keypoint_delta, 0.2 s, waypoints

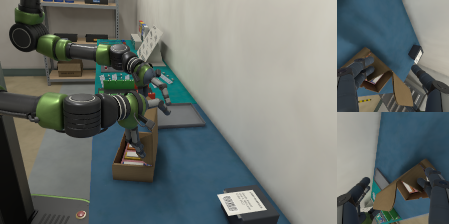R -13 363 614, 49 71 50, -50 70 -51, 111, tips 0 -59 145, 12 77 146, -12 61 146. L -8 372 780, 48 76 -44, 56 -65 -51, 81, tips 0 50 146, 12 -48 146, -12 -48 147. Base. Camera 543, 3 45 89, 100 -7 0

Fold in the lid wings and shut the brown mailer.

R504501500488502507499496505t500500500i500500500m500498501 L503500499493502498500496496t500500500i500500501m500504500 B500500500
